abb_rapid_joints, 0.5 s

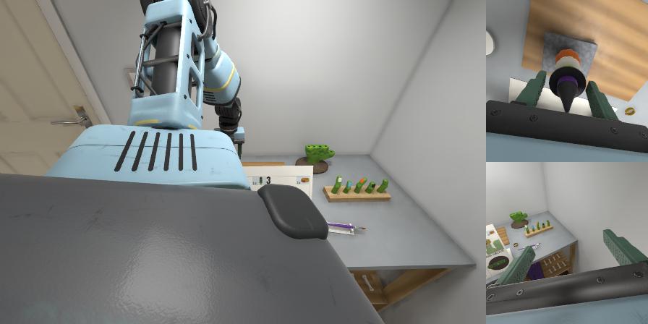R joints 85 44 -21 137 -110 81 19, 435 -141 507, 70 64 -31, 71 -66 23, 110. L joints 9 134 -61 102 -19 34 29, 205 668 173, -1 0 -100, 99 -14 -1, 65. Torso joints 458. Head 75 38. Camera 104 83 607, 20 76 -62, 97 -26 0
T_ROB_R: MoveAbsJ [85.4,43.7,-20.5,137.3,-109.9,80.8,19.4], vmax, fine, tool0;
T_ROB_R: g_MoveTo 110.0;
T_ROB_L: MoveAbsJ [8.7,134.4,-60.6,102.3,-19.0,33.8,28.7], vmax, fine, tool0;
T_ROB_L: g_MoveTo 64.7;
Set_torso [457.6];
Set_head [75.1,38.0];

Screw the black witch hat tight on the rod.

T_ROB_L: MoveAbsJ [-2.7,139.2,-60.9,102.4,3.6,32.3,65.4], vmax, fine, tool0;
Set_head [75.0,38.0];
